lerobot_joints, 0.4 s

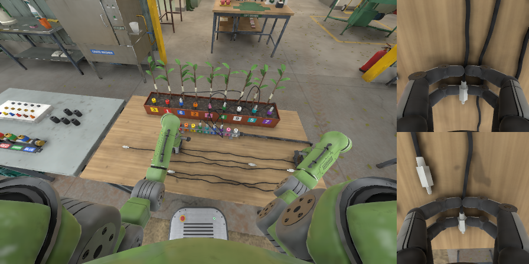R joints 51 9 38 54 45 -127 3, 386 -570 795, 1 0 -100, 99 -15 1, 0, tips 19 -8 128, 18 7 129, -18 12 128, -18 -14 129. L joints -9 -8 47 66 50 -134 50, 490 131 796, 0 0 -100, -99 16 0, 0, tips 18 9 129, 18 -6 126, -18 -10 127, -18 13 128. Torso joints 685. Base. Head 0 55. Camera 101 0 1522, 58 0 -82, 0 -100 0
{"right_j1.pos": 50.7, "right_j2.pos": 9.2, "right_j3.pos": 38.4, "right_j4.pos": 54.4, "right_j5.pos": 45.4, "right_j6.pos": -127.2, "right_j7.pos": 3.1, "right_grip.pos": 0, "right_thumb_x.pos": 18.6, "right_thumb_y.pos": -8.1, "right_thumb_z.pos": 128.5, "right_index_x.pos": 18.4, "right_index_y.pos": 6.8, "right_index_z.pos": 128.8, "right_middle_x.pos": -18.4, "right_middle_y.pos": 11.7, "right_middle_z.pos": 128.3, "right_ring_x.pos": -18.4, "right_ring_y.pos": -13.9, "right_ring_z.pos": 128.6, "left_j1.pos": -9.3, "left_j2.pos": -7.6, "left_j3.pos": 47.2, "left_j4.pos": 66.2, "left_j5.pos": 49.6, "left_j6.pos": -134.2, "left_j7.pos": 49.6, "left_grip.pos": 0, "left_thumb_x.pos": 18.4, "left_thumb_y.pos": 9.3, "left_thumb_z.pos": 128.8, "left_index_x.pos": 18.4, "left_index_y.pos": -5.9, "left_index_z.pos": 126.5, "left_middle_x.pos": -18.4, "left_middle_y.pos": -9.8, "left_middle_z.pos": 127.0, "left_ring_x.pos": -18.4, "left_ring_y.pos": 12.6, "left_ring_z.pos": 128.1, "t1.pos": 685.4, "forward.pos": 0.0, "left.pos": 0.0, "turn_left.pos": 0.0, "pan.pos": 0.1, "tilt.pos": 54.9}

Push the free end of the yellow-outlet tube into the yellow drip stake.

{"right_j1.pos": 50.6, "right_j2.pos": 8.4, "right_j3.pos": 40.1, "right_j4.pos": 54.5, "right_j5.pos": 46.5, "right_j6.pos": -129.2, "right_j7.pos": 4.4, "right_grip.pos": 0, "right_thumb_x.pos": 18.0, "right_thumb_y.pos": 14.2, "right_thumb_z.pos": 110.4, "right_index_x.pos": 18.4, "right_index_y.pos": -27.4, "right_index_z.pos": 96.8, "right_middle_x.pos": -18.4, "right_middle_y.pos": -21.8, "right_middle_z.pos": 100.5, "right_ring_x.pos": -18.4, "right_ring_y.pos": 20.1, "right_ring_z.pos": 99.8, "left_j1.pos": -9.3, "left_j2.pos": -8.4, "left_j3.pos": 48.6, "left_j4.pos": 66.4, "left_j5.pos": 50.4, "left_j6.pos": -135.3, "left_j7.pos": 50.4, "left_grip.pos": 0, "left_thumb_x.pos": 18.3, "left_thumb_y.pos": -13.0, "left_thumb_z.pos": 109.9, "left_index_x.pos": 18.4, "left_index_y.pos": 23.8, "left_index_z.pos": 99.7, "left_middle_x.pos": -18.4, "left_middle_y.pos": 22.3, "left_middle_z.pos": 99.7, "left_ring_x.pos": -18.4, "left_ring_y.pos": -23.2, "left_ring_z.pos": 98.8, "t1.pos": 684.9, "forward.pos": 0.0, "left.pos": 0.1, "turn_left.pos": 0.0, "pan.pos": 0.0, "tilt.pos": 54.9}
